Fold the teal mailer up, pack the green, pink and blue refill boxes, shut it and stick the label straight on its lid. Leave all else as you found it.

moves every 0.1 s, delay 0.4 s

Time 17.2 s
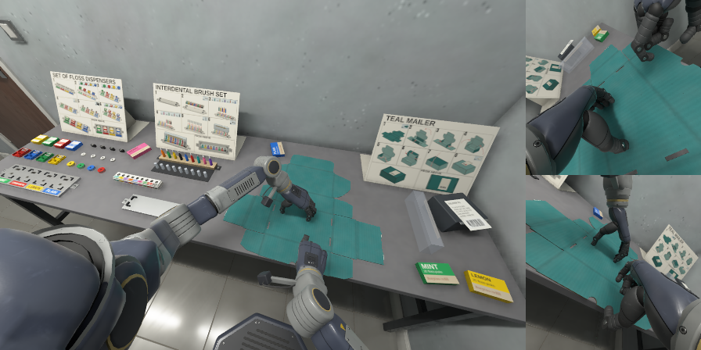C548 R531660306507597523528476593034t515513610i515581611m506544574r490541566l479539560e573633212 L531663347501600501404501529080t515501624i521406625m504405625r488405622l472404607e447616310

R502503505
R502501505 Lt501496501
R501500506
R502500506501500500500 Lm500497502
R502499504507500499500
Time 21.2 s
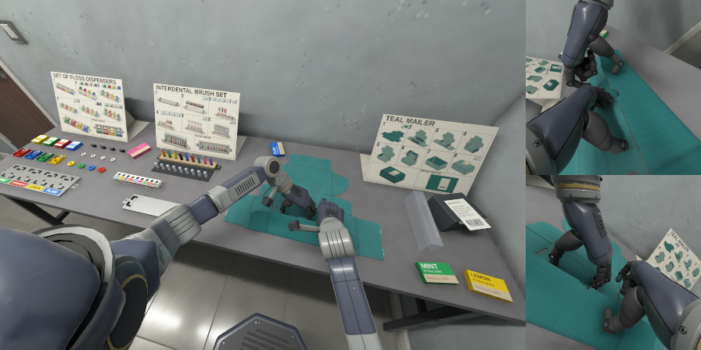C548 R550655337507597525527474593036t515511611i515581611m506544574r490541566l479539560e551637227 L531663347502600502404501530081t514501624i521406625m503405625r488405622l472404607e447616310

R498499479496500501500t499500500
R499498482497500501500t500499500 Lt508495501m501503502
R503490483494499502500
R506482485491499502500t501498501
R504487491493500502500
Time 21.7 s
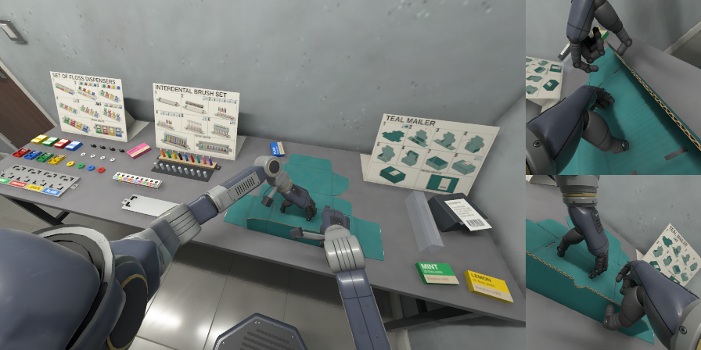C548 R549650324505598518528482594032t515516609i515581611m506544574r490541566l479539560e556636221 L531663347502600501405501530081t515501624i521406625m504405625r488405622l472404607e447615310

R501496497 Lt508494501
Rt500499500
Lm500504502
R502498497499499500500t500497504i500504506 L495515495
R513492481493492500500t500493511i500509514 L489508495498499502500e492502497
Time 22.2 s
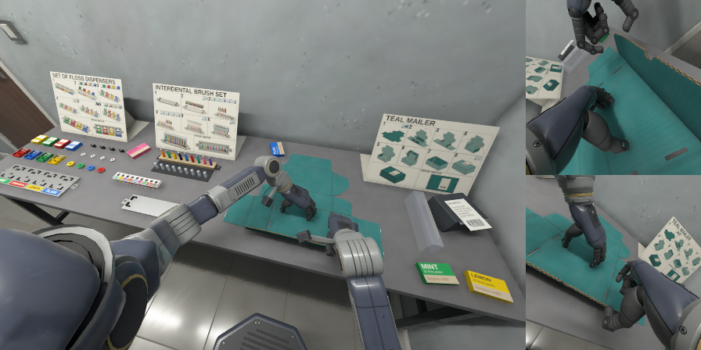C548 R550645316502600507528492596033t515514610i515581611m506544574r490541566l479539560e555637221 L531663347502600501405501530081t515501624i521406625m504405625r488405622l472404607e447615310

R524485465487485501500t500483514i500518513 L483499494499497502500
R527481457485482501500t500484510 L481492487501497501500t506497501
R526482455486482501500t501489504i500508501 L483488480503498500500t497502500m501506500
R520492460490488501500t500495500 L486488471505499500500t494504500m500499499
R514504468496497501500 L490492466506499499500t493504499m500497498
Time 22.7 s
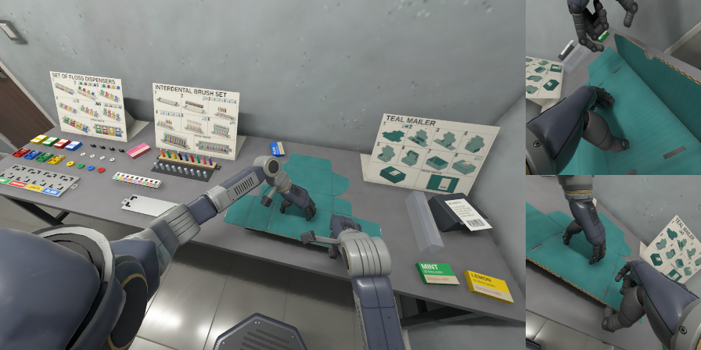C548 R553644312501600502523497597040t515510615i515586619m506544574r490541566l479539560e555637221 L530662346502600501404501529079t517498625i521406625m503403626r488405622l472404607e445615309

R507516480502506500500 L495496477
R499524492508512499500
R493528497511516499500
R491529498511517499500
R493520498508511500500 L499500499
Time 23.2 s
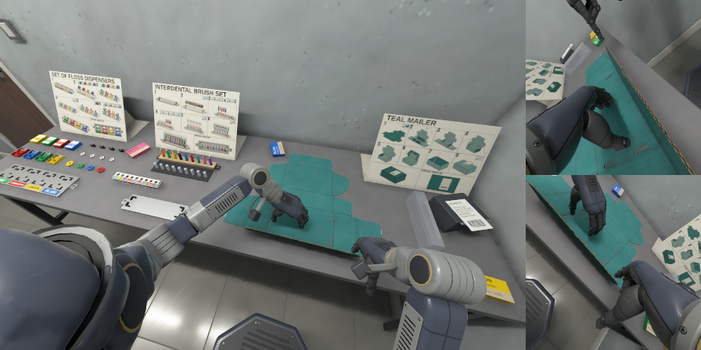C548 R565638290501599484500516599063t515493625i515599626m506544574r490541566l479539560e553636219 L522658334502600508403500526077t517499625i521406625m504408626r488405622l472404607e436623296

hold
hold
R499500500
hold
Rt500502500i500501500
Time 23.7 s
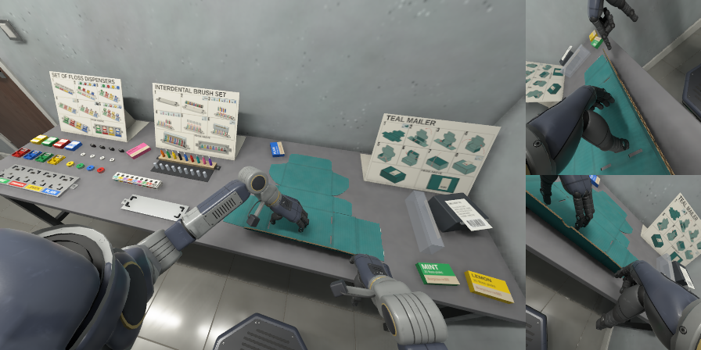C548 R562651288500600499525501597064t515493624i515599626m506544574r490541566l479539560e569626190 L521657332502600508403500526079t515500624i521406625m504406625r488405622l472404607e435624295

R499500499501500500500t500511500i500492500 L498506495502500499500
R499500500501501500500t500511498i500491500 L496513491504501499500
R501500508501505499500t500511495i500491496 L497514492504501499500
R503501518500510500500t500509489i500492490 L499513496
R504501529500514500500t501511484i501489482 L500512499e499501497
R505500536500516500500t501510487i501490486 L499512500
